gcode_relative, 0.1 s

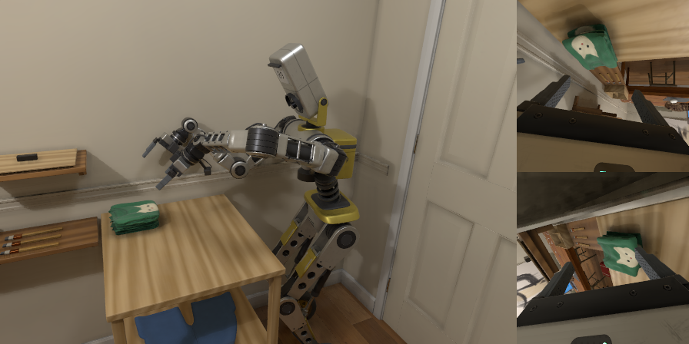R 642 -162 995, 68 16 -72, -70 -14 -70, 108. L 597 39 1000, 67 -22 -71, 32 95 0, 110. Base. Camera 523 1240 1488, -20 -91 -36, -98 21 2

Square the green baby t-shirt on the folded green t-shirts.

M2
